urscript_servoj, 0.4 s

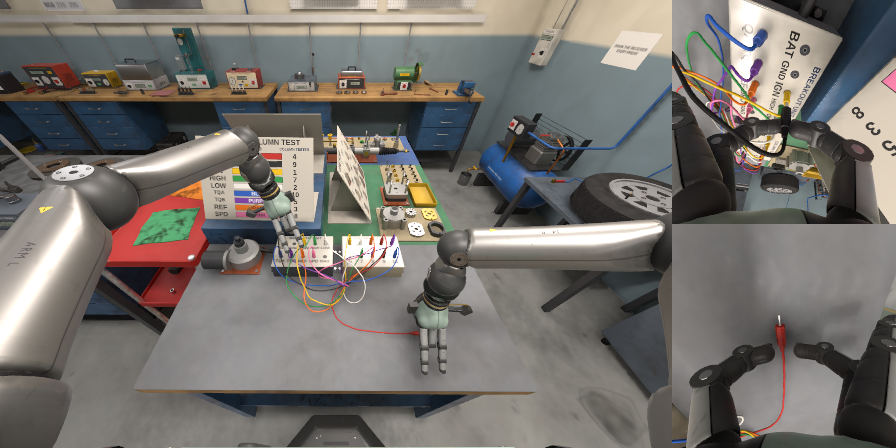R joints 92 48 -119 120 -67 -7 -21, 381 -239 31, -11 0 -99, -99 0 11, 18, tips 0 -19 129, 23 99 132, 0 17 130, -23 103 129. L joints 93 26 -99 63 -72 18 -37, 666 142 155, 2 -30 -95, 98 21 -5, 6, tips 0 14 129, 23 -102 130, 0 -10 131, -23 -102 130. Torso joints 855. Base. Head 0 44. Camera 140 -1 685, 72 0 -70, 0 -100 0
servoj([1.6007, 0.8448, -2.0758, 2.1017, -1.1732, -0.1247, -0.3612]) # right
rq_move(218) # right
set_thumb([0.000, -0.019, 0.129]) # right
set_index([0.023, 0.099, 0.132]) # right
set_middle([0.000, 0.017, 0.130]) # right
set_ring([-0.023, 0.103, 0.129]) # right
servoj([1.6172, 0.4493, -1.7216, 1.0989, -1.2629, 0.3203, -0.6530]) # left
rq_move(243) # left
set_thumb([0.000, 0.014, 0.129]) # left
set_index([0.023, -0.102, 0.130]) # left
set_middle([0.000, -0.010, 0.131]) # left
set_ring([-0.023, -0.102, 0.130]) # left
set_torso([0.855])
set_base([0.000, 0.000, 0.0000])
set_head([-0.0010, 0.7682])

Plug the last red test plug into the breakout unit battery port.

servoj([1.5867, 0.8397, -2.0786, 2.0895, -1.1609, -0.1392, -0.3694]) # right
set_index([0.023, 0.103, 0.128]) # right
set_middle([0.000, 0.018, 0.130]) # right
set_ring([-0.023, 0.102, 0.130]) # right
servoj([1.5538, 0.3837, -1.7643, 0.9734, -1.2230, 0.3087, -0.6720]) # left
rq_move(255) # left
set_thumb([0.000, -0.004, 0.117]) # left
set_index([0.023, -0.104, 0.127]) # left
set_middle([0.000, 0.018, 0.109]) # left
set_ring([-0.023, -0.105, 0.127]) # left
set_base([0.000, 0.000, 0.0001])
set_head([-0.0029, 0.7686])
